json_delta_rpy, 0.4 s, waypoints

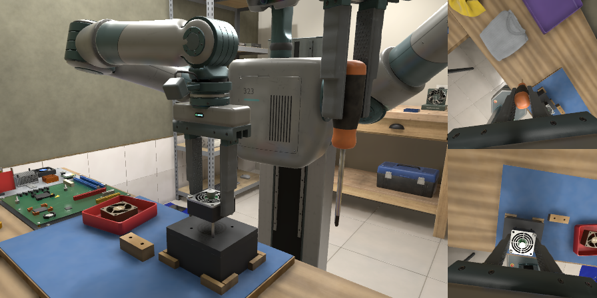R 524 96 127, 0 0 -100, -10 -99 0, 59. L 545 308 302, 0 0 -100, 84 -55 0, 29. Base. Camera 941 402 340, -81 -54 -23, -56 83 0

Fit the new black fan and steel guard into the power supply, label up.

{"right": {"position": {"x": -0.7, "y": -0.3, "z": -4.2}, "grip": 0.43}, "left": {"position": {"x": -0.1, "y": 0.0, "z": 0.2}, "rotation": {"roll": 0.1, "pitch": -0.1, "yaw": -0.1}, "grip": 0.00}}
